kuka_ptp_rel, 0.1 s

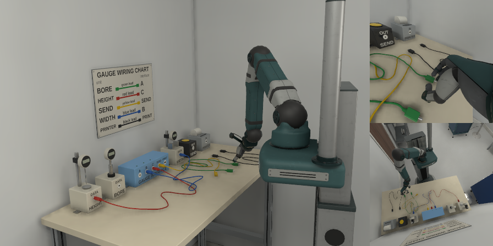R joints 60 48 128 -42 43, 339 -415 37, 49 -3 -87, -5 -100 0, 15, tips 17 26 106, 17 68 108, 6 43 74. Torso joints 699. Base. Camera 9 1314 626, 32 -92 -22, -95 -32 -3

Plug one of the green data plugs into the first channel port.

PTP_REL {A1 0.06, A2 0.39, A3 -0.68, A4 0.30, A5 -0.04}
GRIP(14.9)
